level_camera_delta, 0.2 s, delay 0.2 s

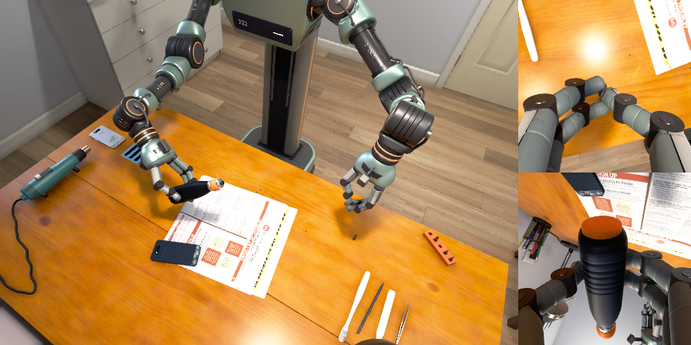R -182 664 465, 56 54 -63, 49 40 78, 29, tips 0 -24 145, 12 22 146, -12 22 146. L 235 636 421, -26 95 -15, -71 -8 70, 0, tips 0 5 145, 12 -8 147, -12 -2 144. Camera 799, 2 78 62, 100 -2 0

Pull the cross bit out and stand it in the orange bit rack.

R500500500500500500485t500528487i500478491m500476490 L572523500508475478501t500490496i500516493m500504498
